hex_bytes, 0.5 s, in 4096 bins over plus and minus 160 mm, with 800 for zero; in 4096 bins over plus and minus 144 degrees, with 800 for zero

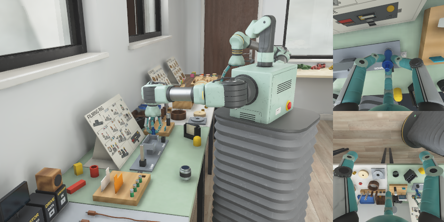R 413 352 1719, -1 100 0, -68 0 -73, 142, tips 0 -82 147, 71 41 147, -71 41 147. L -89 594 1523, -1 100 -2, -15 2 99, 18, tips 0 15 145, 15 -9 146, -16 -9 146. Base. Camera 670, -1 30 95, 100 2 0

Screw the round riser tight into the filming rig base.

8008008008008008000008008008008008008008008008007E47FA8027F4812B77FAF800800800800800800800800800800800800
